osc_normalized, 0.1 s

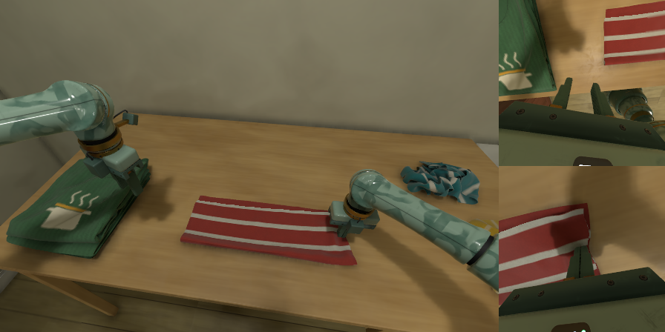R 484 -215 815, 0 -1 -100, -1 -100 1, 0. L 421 335 1012, 0 0 -100, -33 -94 0, 36. Base. Head 8 45. Camera 135 11 1408, 70 10 -71, 14 -99 0

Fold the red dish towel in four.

[0.001, 0.003, 0.000, 0.000, 0.000, 0.000, 0.91, 0.000, 0.000, 0.000, 0.000, 0.000, 0.000, 0.34, 0.000, 0.000, 0.000, 0.000, 0.000]
